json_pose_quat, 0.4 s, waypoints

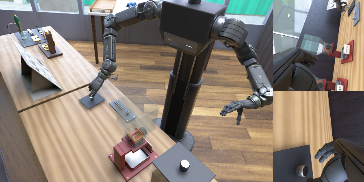R 420 -380 74, 19 -46 -87, 93 38 0, 42, tips 13 12 104, 20 66 105, 5 67 105, -8 34 56, -18 33 50. L 227 373 220, 72 -3 -69, -40 80 -45, 81, tips 13 10 103, 18 -89 104, 3 -90 105, -11 -90 102, -24 -88 86. Camera 998 377 880, -62 -45 -64, -62 78 5
{"right": {"position": [0.420, -0.380, 0.074], "rotation": [0.214, 0.539, 0.802, -0.144], "gripper": 0.042, "thumb": [0.013, 0.012, 0.104], "index": [0.020, 0.066, 0.105], "middle": [0.005, 0.067, 0.105], "ring": [-0.008, 0.034, 0.056], "little": [-0.018, 0.033, 0.050]}, "left": {"position": [0.227, 0.373, 0.220], "rotation": [0.368, -0.289, 0.873, -0.136], "gripper": 0.081, "thumb": [0.013, 0.010, 0.103], "index": [0.018, -0.089, 0.104], "middle": [0.003, -0.090, 0.105], "ring": [-0.011, -0.090, 0.102], "little": [-0.024, -0.088, 0.086]}}

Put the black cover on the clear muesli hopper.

{"right": {"position": [0.427, -0.393, 0.029], "rotation": [0.214, 0.535, 0.804, -0.143], "thumb": [0.013, 0.013, 0.104], "middle": [0.005, 0.066, 0.105], "little": [-0.018, 0.033, 0.049]}, "left": {"rotation": [0.367, -0.289, 0.873, -0.137]}}
